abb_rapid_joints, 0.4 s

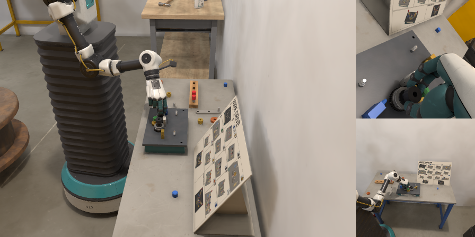R joints 16 3 89 -29 -86 57, 485 -336 908, -2 0 -100, 49 -87 -1, 18, tips 15 30 124, 25 63 125, 5 63 125, -10 41 57, -22 42 51. Torso joints 443. Base. Camera 795 -1506 1696, -16 81 -57, 98 19 0
MoveAbsJ [16.0,2.6,88.7,-29.3,-85.8,57.0], vmax, fine, tool0;
g_MoveTo 18.3;
Set_thumb [14.8,29.9,123.9];
Set_index [25.3,63.3,125.3];
Set_middle [4.9,63.1,124.8];
Set_ring [-9.9,41.1,56.7];
Set_little [-21.6,41.8,51.1];
Set_torso [443.2];
Set_base [0.0,0.0,0.0];

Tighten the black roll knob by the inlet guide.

MoveAbsJ [24.9,-0.1,74.6,-37.9,-99.1,84.6], vmax, fine, tool0;
g_MoveTo 3.8;
Set_thumb [19.4,60.0,111.8];
Set_index [21.4,46.1,118.3];
Set_middle [5.0,48.9,118.2];
Set_ring [-10.0,43.3,55.5];
Set_little [-21.1,41.3,51.3];
